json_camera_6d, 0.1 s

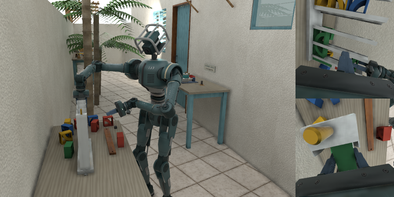R -485 58 1771, -1 96 29, 97 -6 25, 48. L -286 112 1728, -90 39 -22, -30 -89 -34, 0. Base. Camera 865, 0 -96 -27
{"right": {"position": [-0.485, 0.058, 1.771], "rotation": [-0.257, -0.285, 0.923, 0.966, -0.062, 0.250], "gripper": 0.048}, "left": {"position": [-0.286, 0.112, 1.728], "rotation": [0.324, 0.245, -0.914, -0.300, -0.890, -0.345], "gripper": 0.000}, "base": [0.000, 0.000, 0.000]}

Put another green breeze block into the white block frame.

{"right": {"position": [-0.485, 0.057, 1.771], "rotation": [-0.255, -0.285, 0.924, 0.967, -0.061, 0.248], "gripper": 0.038}, "left": {"position": [-0.332, 0.099, 1.752], "rotation": [0.291, 0.246, -0.925, -0.296, -0.896, -0.331], "gripper": 0.000}, "base": [0.000, 0.000, 0.000]}
